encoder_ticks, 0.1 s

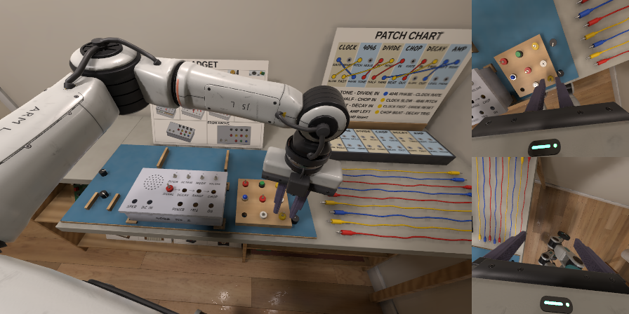R joints 163 79 -128 117 -63 115 -70, 300 -386 254, 0 0 -100, -94 -33 0, 128. L joints 98 10 -96 98 -82 84 -95, 392 -22 67, 0 0 -100, -3 -100 0, 26. Torso joints 305. Base. Camera 148 24 458, 68 21 -70, 30 -95 0
3908,2949,592,3378,1337,3359,1256,128,3167,2162,954,3159,1110,3007,971,26,305,0,0,2048

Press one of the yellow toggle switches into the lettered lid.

3908,2949,592,3378,1337,3359,1256,128,3166,2163,954,3158,1110,3007,969,26,305,0,0,2048
